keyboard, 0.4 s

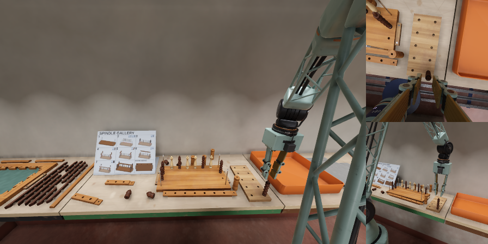R 446 464 501, -1 100 1, 100 1 3, 32. Base. Head -21 20. Camera 1482, 0 34 94, 100 0 0

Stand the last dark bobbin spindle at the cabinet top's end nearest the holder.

> d2 f1 s1
